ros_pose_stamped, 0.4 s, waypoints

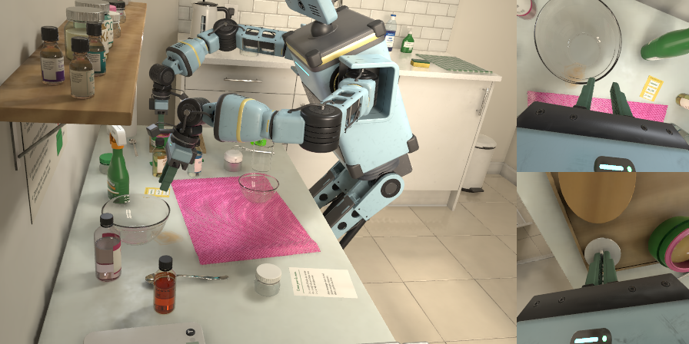R 618 -249 28, 0 0 -100, 0 100 0, 4. L 617 387 122, 34 2 -94, 6 -100 1, 30. Base. Camera 648 1533 714, -21 -88 -43, -98 18 10
right_pose: {position: {x: 0.6183, y: -0.2493, z: 0.0282}, orientation: {x: -0.002, y: -1.000, z: 0.002, w: 0.002}}
right_gripper: {position: 0.0041}
left_pose: {position: {x: 0.6171, y: 0.3872, z: 0.1219}, orientation: {x: -0.985, y: -0.029, z: -0.172, w: 0.003}}
left_gripper: {position: 0.0297}
base: {forward: 0.0000, left: 0.0000, turn_left: 0.000}

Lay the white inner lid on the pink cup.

right_pose: {position: {x: 0.6197, y: -0.2453, z: 0.0664}, orientation: {x: -0.003, y: -1.000, z: 0.003, w: 0.002}}
right_gripper: {position: 0.0044}
left_pose: {position: {x: 0.6173, y: 0.3869, z: 0.1220}, orientation: {x: -0.985, y: -0.029, z: -0.172, w: 0.003}}
base: {forward: 0.0000, left: 0.0002, turn_left: 0.000}
